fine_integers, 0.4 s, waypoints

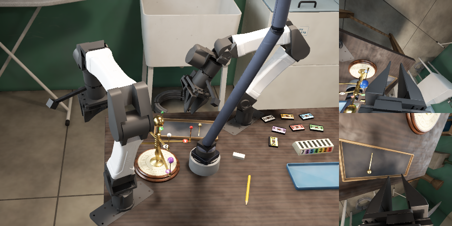R 163 -99 91, 31 39 -87, 27 84 47, 29. L 282 257 178, 17 -17 -97, 91 -34 22, 24. Camera -591 815 946, 55 -59 -59, -71 -70 4
16270,-9870,9083,5057,27737,6568,2940,28240,25714,17758,23911,16362,670,2364

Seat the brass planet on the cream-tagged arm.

15477,-12732,6622,10074,28983,4009,2939,28237,25712,17746,23927,16365,656,2364
